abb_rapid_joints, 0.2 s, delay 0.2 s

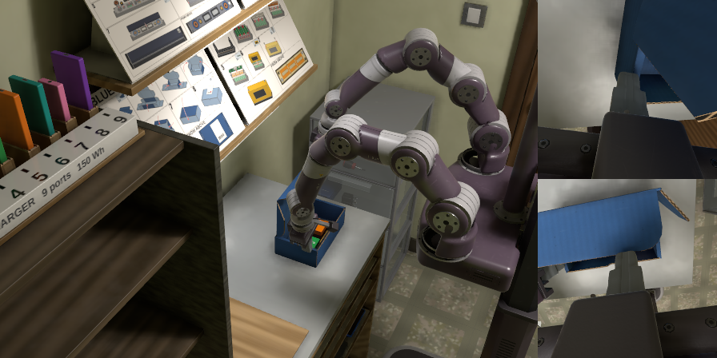R joints -19 32 11 96 -4 32 21, 496 -49 255, 17 1 -99, 2 -100 -1, 0. L joints 0 43 34 84 42 24 -38, 450 128 82, 0 -27 -96, 1 -96 27, 0. Torso joints 803. Base. Camera -89 1360 1347, 38 -70 -60, -88 -47 -1
T_ROB_R: MoveAbsJ [-18.9,31.7,10.9,96.0,-4.4,32.2,21.4], vmax, fine, tool0;
T_ROB_R: g_MoveTo 0.0;
T_ROB_L: MoveAbsJ [-0.1,43.2,34.3,83.9,41.5,24.0,-38.3], vmax, fine, tool0;
T_ROB_L: g_MoveTo 0.0;
Set_torso [802.5];
Set_base [0.0,0.0,0.0];

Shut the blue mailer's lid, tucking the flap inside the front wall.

T_ROB_R: MoveAbsJ [-0.9,34.4,10.0,91.9,17.9,41.7,-12.9], vmax, fine, tool0;
T_ROB_L: MoveAbsJ [7.4,40.9,29.0,83.4,34.3,33.2,-36.9], vmax, fine, tool0;
